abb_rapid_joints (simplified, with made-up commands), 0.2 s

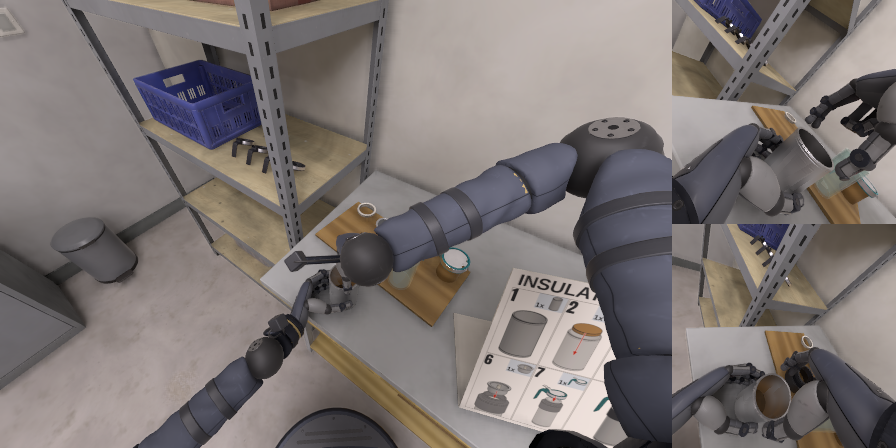R joints 98 23 -115 128 -134 81 -66, 430 -40 129, 0 0 -100, 100 0 0, 77, tips 15 1 125, 24 93 126, 6 93 125, -10 40 65, -21 39 59. L joints -5 24 -43 109 -36 -11 134, 428 -32 50, 25 -95 -19, -97 -26 0, 67, tips 15 -7 124, 21 -88 126, 4 -89 125, -13 -87 122, -27 -86 109. Torso joints 757. Camera 129 -4 617, 67 -3 -74, -5 -100 0
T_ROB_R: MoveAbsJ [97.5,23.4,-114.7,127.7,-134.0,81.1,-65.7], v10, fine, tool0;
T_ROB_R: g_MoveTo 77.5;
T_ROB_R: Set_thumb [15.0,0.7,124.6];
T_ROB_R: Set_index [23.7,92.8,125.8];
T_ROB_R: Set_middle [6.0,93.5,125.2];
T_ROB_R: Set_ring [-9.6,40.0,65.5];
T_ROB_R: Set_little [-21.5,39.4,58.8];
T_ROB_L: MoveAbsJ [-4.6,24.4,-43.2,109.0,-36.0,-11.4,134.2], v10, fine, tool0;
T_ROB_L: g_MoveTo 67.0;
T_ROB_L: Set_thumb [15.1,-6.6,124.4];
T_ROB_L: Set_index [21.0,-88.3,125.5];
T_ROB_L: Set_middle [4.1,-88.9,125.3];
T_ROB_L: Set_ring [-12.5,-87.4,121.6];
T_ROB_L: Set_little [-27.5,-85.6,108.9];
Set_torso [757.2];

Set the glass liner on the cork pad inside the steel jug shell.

T_ROB_R: MoveAbsJ [100.3,28.7,-114.5,129.9,-132.5,79.3,-69.1], v150, fine, tool0;
T_ROB_R: g_MoveTo 77.6;
T_ROB_R: Set_thumb [15.0,0.8,124.6];
T_ROB_R: Set_index [23.6,92.2,125.7];
T_ROB_R: Set_middle [6.0,93.3,125.1];
T_ROB_R: Set_ring [-9.6,40.1,66.1];
T_ROB_R: Set_little [-21.3,39.2,58.7];
T_ROB_L: MoveAbsJ [-4.6,24.3,-43.4,109.0,-36.0,-11.6,134.1], v10, fine, tool0;
T_ROB_L: g_MoveTo 52.1;
T_ROB_L: Set_thumb [15.2,-10.4,124.4];
T_ROB_L: Set_index [21.0,-87.4,125.6];
T_ROB_L: Set_middle [4.1,-88.1,125.3];
T_ROB_L: Set_ring [-12.4,-86.1,121.6];
T_ROB_L: Set_little [-27.7,-86.0,109.2];
